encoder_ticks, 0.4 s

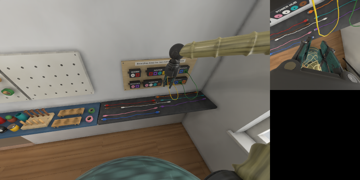R joints 148 52 34 118 -66 -72 82, 633 -322 1037, 4 -3 -100, -60 -80 0, 30. Torso joints 575. Base. Camera 134 -12 1433, 76 -10 -65, -13 -99 0
3736,2640,2437,3389,1299,1224,2985,30,575,0,0,2048

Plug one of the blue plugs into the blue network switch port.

3684,2604,2391,3453,1229,1332,3240,33,574,0,0,2048
